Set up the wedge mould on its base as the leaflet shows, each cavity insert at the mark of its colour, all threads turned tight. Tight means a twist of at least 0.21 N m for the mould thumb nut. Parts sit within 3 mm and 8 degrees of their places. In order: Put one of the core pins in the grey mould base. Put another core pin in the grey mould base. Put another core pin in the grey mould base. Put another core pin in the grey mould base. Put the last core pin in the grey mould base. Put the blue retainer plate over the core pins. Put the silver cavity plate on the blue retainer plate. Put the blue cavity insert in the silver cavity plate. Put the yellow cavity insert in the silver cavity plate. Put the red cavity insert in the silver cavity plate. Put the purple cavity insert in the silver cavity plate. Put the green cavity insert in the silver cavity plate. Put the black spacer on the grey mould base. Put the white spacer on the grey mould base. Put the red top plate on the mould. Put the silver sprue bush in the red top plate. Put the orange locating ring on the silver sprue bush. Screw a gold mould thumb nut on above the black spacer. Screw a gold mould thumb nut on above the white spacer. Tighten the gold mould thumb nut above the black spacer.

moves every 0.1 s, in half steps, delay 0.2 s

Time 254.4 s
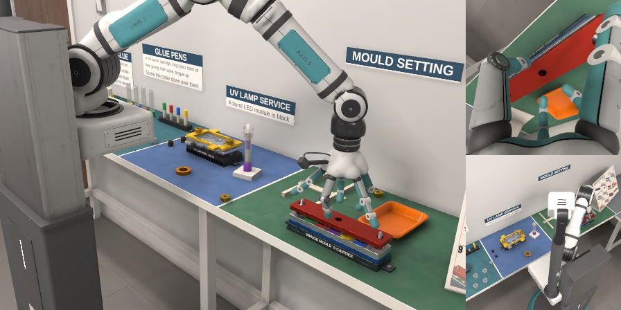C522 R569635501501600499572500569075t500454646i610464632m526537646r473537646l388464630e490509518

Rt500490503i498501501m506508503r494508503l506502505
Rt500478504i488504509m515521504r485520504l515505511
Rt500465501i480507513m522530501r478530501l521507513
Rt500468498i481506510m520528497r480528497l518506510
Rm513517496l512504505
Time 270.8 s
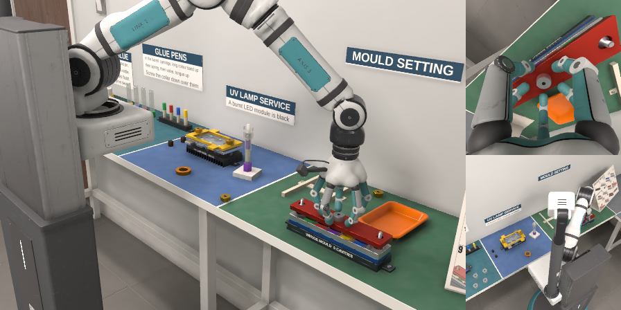C522 R568640500500600500572500569060t500462646i536488647m522530646r477532646l465488647e492512517

R496486501r500499500
R491472507
R471466525
R448468552
R429476573
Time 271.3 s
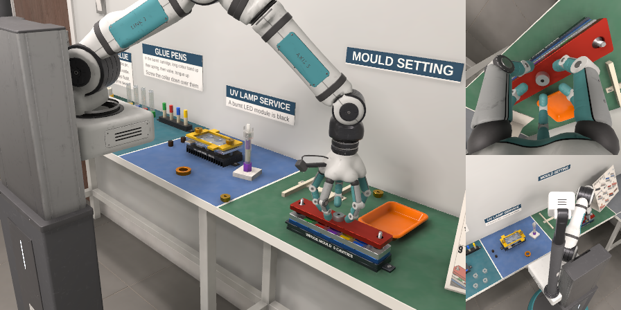C522 R567636501500600500573500569061t500462646i537488647m523531646r477531647l463488647e490510517

R416486585
R409494590
R409498590
R409498590
R409498592
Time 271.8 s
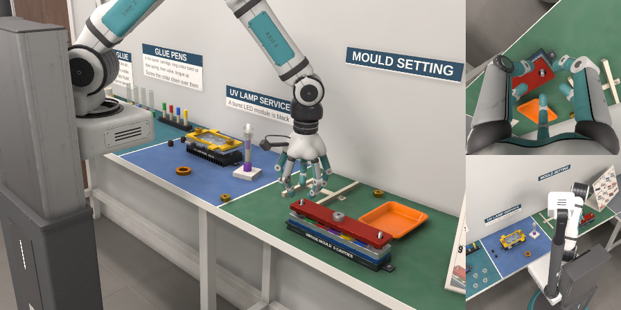C522 R546632523500600500573500569061t500462646i537488647m523531646r477531647l463488647e479495527

R409498592
R409498590
R409498590
R411498590
R411498592
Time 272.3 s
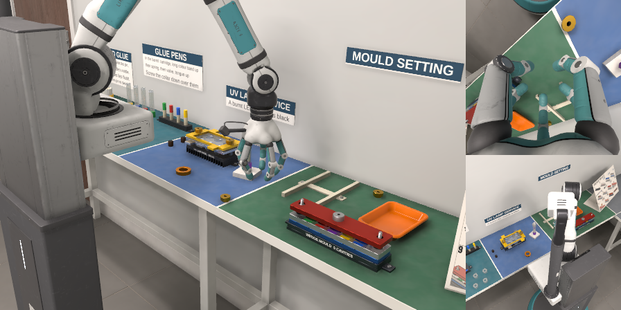C522 R519632551500600499573500569061t500462646i537488647m523531646r477531647l463488647e464484541

R411498592
R413500593
R417500595
R417498595
R417498595
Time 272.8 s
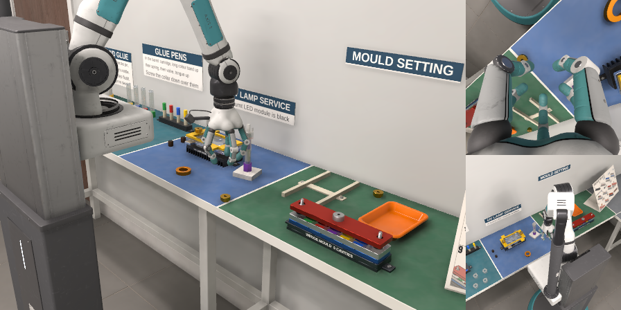C522 R494632577501600499573500569061t500462646i537488647m523531646r477531647l463488647e452480552

R415504593
R410510588
R418524573
R434540556
R459550536
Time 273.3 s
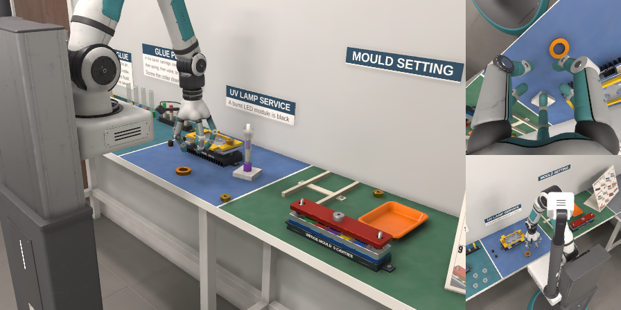C522 R471635601501600499572500569061t500462646i537488647m523531646r477531647l463488647e443481565

R483554515
R497538504
R500514498
R500500498
hold
